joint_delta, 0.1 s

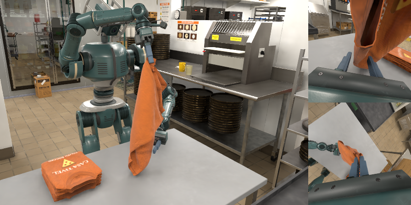R joints 133 4 -117 57 -61 80 160, 588 -36 513, 43 0 -90, 83 -41 39, 4. L joints 44 20 -69 69 130 -8 -82, 597 -46 108, 57 -79 -23, -81 -59 0, 48. Torso joints 463. Base. Camera 1443 -591 675, -79 53 -32, 55 83 2

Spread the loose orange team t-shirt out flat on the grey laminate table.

R501500500499500501500497 L458479569487523469419494 T499 B500500500
